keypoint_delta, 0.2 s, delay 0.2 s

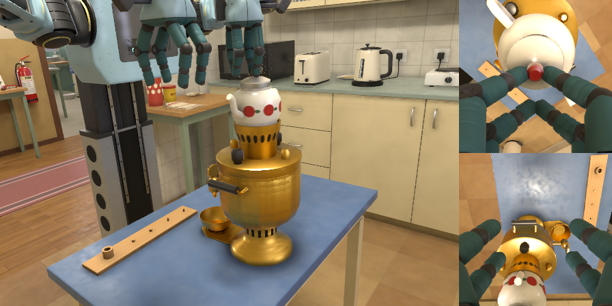R -94 63 576, 0 100 0, -77 0 64, 63, tips 19 -40 131, 19 39 131, -19 39 131, -19 -39 131. L 26 71 694, 0 100 0, 19 0 -98, 10, tips 19 13 130, 19 -14 130, -19 -6 128, -19 6 128. Base. Camera 476, -2 33 95, 100 6 0

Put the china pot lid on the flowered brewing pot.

R500500500503499497496500503t500500500i500501500m500500500r500500500 L500500500503500483497500516t500510500i500490500m500488501r500512501 B500500500
